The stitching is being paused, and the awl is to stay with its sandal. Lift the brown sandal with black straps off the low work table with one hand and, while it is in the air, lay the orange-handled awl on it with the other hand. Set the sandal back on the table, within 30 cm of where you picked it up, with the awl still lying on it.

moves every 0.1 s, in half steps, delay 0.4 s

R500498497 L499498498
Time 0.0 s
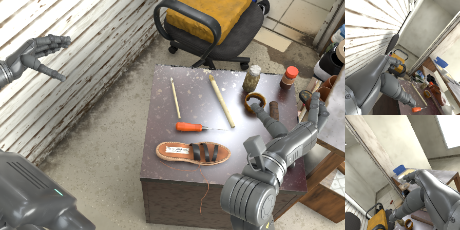C559 R558641344501526596597478505096t515488623i521606624m504606625r487607622l472604602e551704263 L433675398595531506503510401096t515512623i521394624m504394625r487393622l472396602e377727325

hold
Li501500500r500511501l500502501
R499498498 Li502500500m501500500r500542494l502524507
Li502500500m502500500r502563467l506554496
Lr503550448l507560468
Ll505538455
Ll501511465
Ll500500486
Li500502501r500499495l500499494
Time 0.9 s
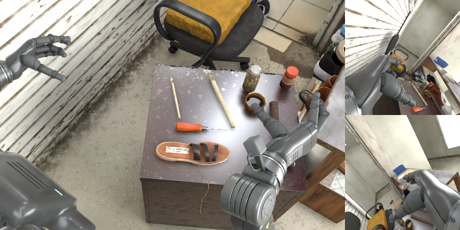C559 R558641344501526596597478505096t515488623i521606624m504606625r487607622l472604602e551704263 L432675398595531506503510401096t515512623i523395624m505394625r488450602l476439605e377727325

R497512502499496498500t500501500i500499500r500496500l500497501 L512504496501500502500t500494501i500509501m500506500
R493534510495488496500t500511503i500495502m500497501 L533516494501500504500t500489501i500514501m500512500
R491560519491478494500t500502501i500498501m500497500r500498500l500499500 L554530493499500508500t500488501i501512500m500512500
R489580525488472494500t500501501i500499501m500497500l501498501 L570542492498498511500t500487500i501510500m500512500
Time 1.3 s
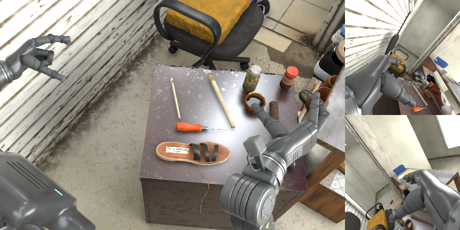C559 R558641344501526596597478505096t515488623i521606624m504606625r487607622l472604602e550704263 L432675398595531506503510401096t515512623i523395624m506394625r490461570l478462562e377727325

R488590528487470492500t500497499e498524432 L578546489499498513500t500488500i500511500m500512500
R486590529486468490500t500499500 L578548489501498512500t500487500i500510500m500512500
R484592529486466490500r500499500 L578550489499498513500t500494500i500504500m500505500
R484592529486466490500 L577550491499500513500t500496500i500503500m500505500
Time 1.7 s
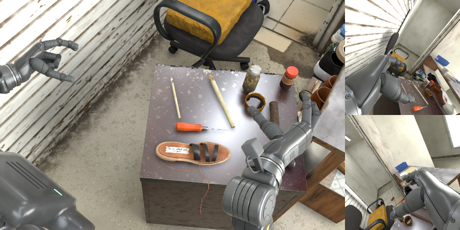C559 R556651347491531595595475517095t515493625i521603625m504604626r488603622l472602603e549709254 L441680398593535506502510401078t515500624i524409625m506406625r490460566l479461560e382729323

R485592530484466492500 L577552491499500513500t500497500i500503500m500502500e521504495
R487590529483464490500 L575552491499498513500t501485498i499509499m500508498r500500498l501499498e510502500
R484592529483462490500 L573556492499498516500t500497500i500502500m500502500r500500499l500499500e506498505
R484592529483464490500 L571554493499498516500t500503500i500497500m501499500r500500501e515498507
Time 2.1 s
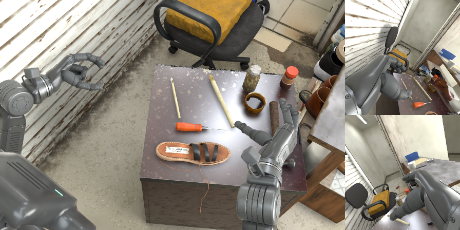C559 R552671354472542586587473542096t515491624i521602625m504603626r488603622l473600604e550711242 L458692395590544507503510401054t515488624i524419626m506418625r490460566l479461560e391732320

R484592529483464490500 L570558492499498516500r500500501l500500501e515498511
R484592529482460488500 L570562492499498516500e521500509
R485592528482458488500 L567562494499500516500e519496516
R484592526482458488500 L564562494499500516500e515492524
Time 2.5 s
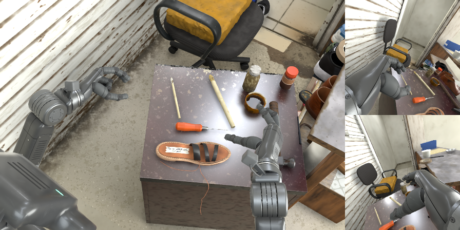C559 R548692360454554570570474566096t515492624i521602625m504603626r488603622l473599604e555706238 L474704394584553507502509400042t515480624i523425625m506423625r490460565l479461559e393731320

R480592524481458487500 L560568494500498517500e519492523
R480590524481456487500 L557572494498498518500e525492524
R482582520482458486500 L548570495498498518500e525492521
R485568513483462487500 L536564499500498517500e522492517
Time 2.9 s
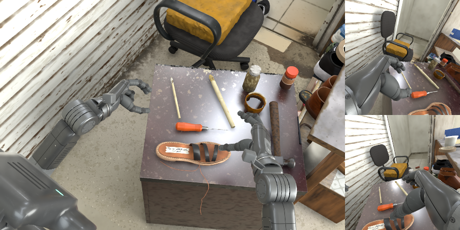C559 R545713365441566547546480586096t515492624i521602625m504603626r488603622l473599604e558701245 L488718392578562507502509400050t515486624i524421625m507420625r490460566l479461560e397730324

R489550508486470490500 L525552497499498513500e512490521
R491534504490478493500 L513538498500500510500e506492518
R493518500495486496500 L506522501500500507500e505496511
R496504501 L502508499
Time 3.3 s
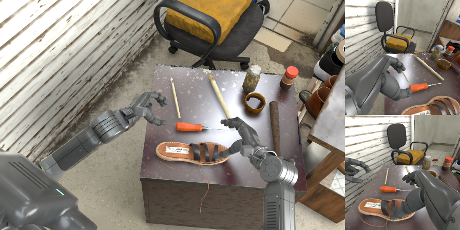C559 R541732368437576518516490598096t515491624i521602625m504603626r488603622l473599604e554700261 L500734392569572508502509400050t515486624i524420625m507420625r490460566l479461560e402729328

hold
R499496498500500497500
hold
R499498498
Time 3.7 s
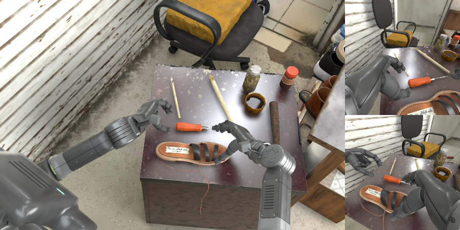C559 R539739369438578504501496600096t515491624i521602625m504603626r488603622l473599604e552699268 L503741392564577508502509400050t515486624i524420625m507420625r490460566l479461560e403728330

hold
hold
R499496498 L497496500
hold
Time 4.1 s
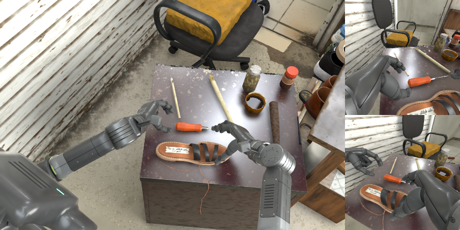C559 R539739369439579504501496600096t515491624i521602625m504603626r488603622l473599604e552699267 L503741391564577508502509400050t515486624i524420625m507420625r490460566l479461560e403728330

L497496500
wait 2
R480508502 L516508501
R460520506 L535518504e525490514
R449534507500498500500 L546530506e526482530
R450540506 L543538509500500500500e523478535
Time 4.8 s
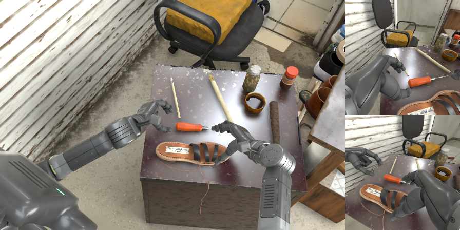C559 R540739369439579504501496600096t515491624i521602625m504603626r488603622l473599604e552699267 L502741391564577508502509400050t515486624i524420625m507420625r490460566l479461560e403728330

R459542505 L533542506e524486520
R470538502 L525536504e522494504
R481526501 L516526501
R487518499 L509516499
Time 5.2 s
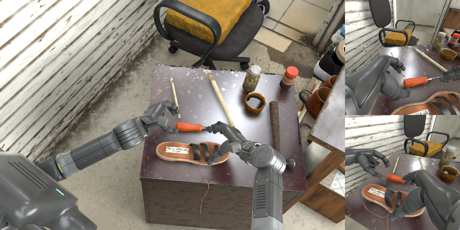C559 R532744370439579504500496600096t515491624i521602625m504603626r488603622l473599604e548703268 L510746393563577508502508400050t515486624i524420625m507420625r490460566l479461560e408725335

R494508499
hold
hold
hold
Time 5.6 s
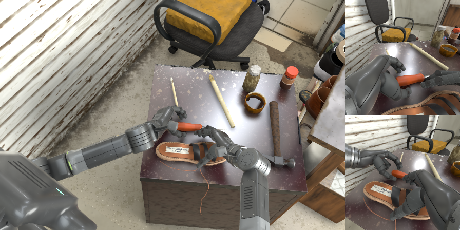C559 R526752371439579504500496600096t515491624i521602625m504603626r488603622l473599604e545706269 L515754393564577508502508400050t515486624i524420625m507420625r490460566l479461560e411724335

hold
Rt500503500i500496500m500498500r500497500l499487505 Lt500496500i500503500m500502500
Rt500509500i500491500m500492500r500492500l500479505 L500498500t500491500i500508500m500508500
Rt500512500i500488500m500489500r500488500l500479503 Lt500488500i500512500m500512500
Rt500511500i500489500m500489500r500488500l500495501 Lt500489500i500512500m500512500
Rt500512500i500488500m500488500r500488500l500506500 L499498498t500490500i500512500m500512500
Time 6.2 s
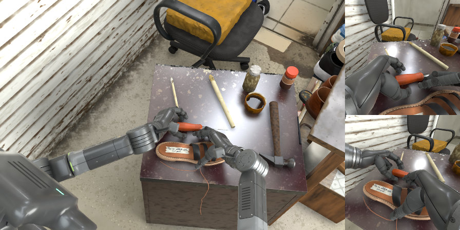C559 R526753371439579504500496600096t515492624i521602625m504603626r488602622l473599605e545706269 L515754393564577508502508400050t515486624i524421625m507420625r490460566l479461560e412724335

Rt499500500i500488500m500488500r500488500 Lt500491500i500505500m500510500
Rt500497500i500488500m500488500r500488500 Lt500501500i500501500m499500500
Ri500488500m500488500r500501500 Lt501489496i499504498m499503497r500500498l500500499
Rt500499500i500488500m500488500 Lt502479492i498510496m499509495r500500497l500500497
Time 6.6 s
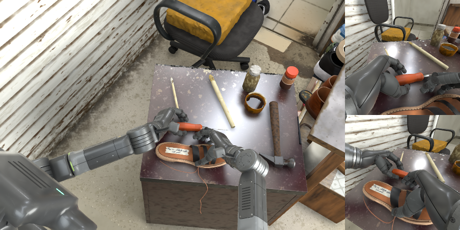C559 R526753371439579504500496600072t515502624i521588625m504590626r488589622l472581609e545706269 L515754393563577508502508400025t515473624i524434626m507433625r490460566l479461560e412724335

Rt500502500i500495500m500497500r500499500 Lt502472489i498513495m499513494r500500497l501500497
Rt500511500i500500499m500499498r500499500 Lt502474491r500500497
Rt500512500i500501499m500499498 Li498515496m500513495r500500497l501499498
Rt500515500i500497499m500495499r500498500l500499500 Lr500500497l500500498
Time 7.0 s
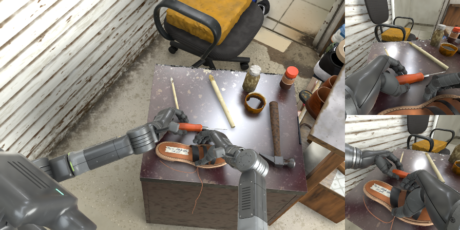C559 R526753371439579504500495600059t515501624i521572626m504577626r488582622l472587609e545706269 L515754393564577508502508400022t516472624i524436625m506435625r490460565l479461559e412724335

Rt500514500r500498500 Lr500500497l500500498
Rt500515500i500496499m500493499 L497496500t502473490i498514495r500500497l500500498
R498492501t500517500i500497500m500492499l500499500 L491482501
R498484501t500518500i500497500r500498499 L484466502r500499498l500499498
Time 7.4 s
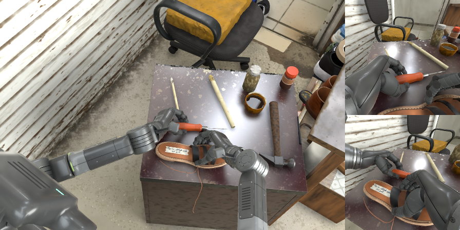C559 R526753371439579504500495600055t516504624i521569625m504577625r488582622l472587609e545706269 L515754393564577508502508400021t515471624i523437625m506436625r490460561l479460556e412724335

R498472501t500518499i500496499m500491498 L471444504501502502500
R500462500t500519498i500494498m500489497l500499500 L457428506500504503500
R503456500 L440420509500504503500r499499499l500499499e447484536
R504454502t499521498i499493498m501488497r500497500 L425422512500504503500e433480538
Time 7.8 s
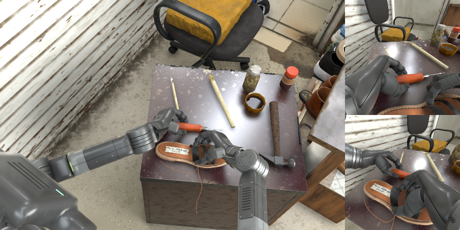C559 R526752371439579504500496600052t516506625i521566625m504578626r487582622l472585609e545706269 L514752394563577508502508400020t515472624i523437625m507436625r490460558l479460553e410724335

R507458503 L413432508501506504500e423478530
R511458505t499524498i500492498m501487497r500496500l500499500 L406440499501506504500t503473490r500499499e416478520
R513460505 L410450471499506506500e416484506
R517462507t500526498i500491498 L428460443e429490494
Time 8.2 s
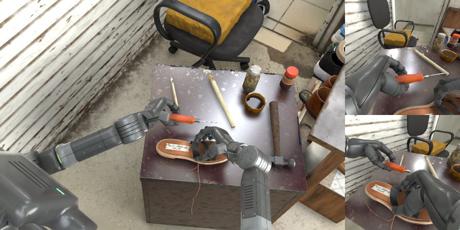C559 R527745371439579504500496600051t516506624i521566624m503578626r487582621l472584609e548703268 L504738395562578507500509400020t515472624i523437625m507436625r490459557l478459552e399722342

R521468509t500527497l500499500 L464476430500502503500
R521476509t500528497i499490497m501486496 L502492430
R517486507t500529496l500499500 L522504445498502501500
R512490506t500530496i500489497m501485496r501495500l500499500 L524504465
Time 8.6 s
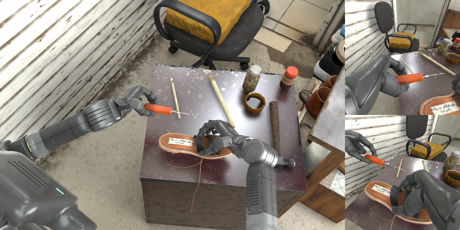C559 R529737373439579504500496600051t516506624i521566624m504578626r487582622l472583609e550700270 L485726392560580504496509400020t515472624i523437625m507436625r490458556l478458551e382718343

L514502485
hold
R500498497 L499498498
hold
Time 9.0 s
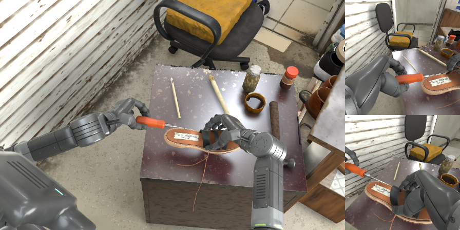C559 R533733374439579504500496600050t516506624i520565625m504578626r487582622l472582609e550697272 L485725380559581504495508400020t515472624i523437625m507436625r490458556l478458551e384721340

R500498497501500502500 L502498499
R500498497502500503500 L517500496
R500498497503500505500 L534502493502500499500
R502496496506500505500 L550504491500498497500
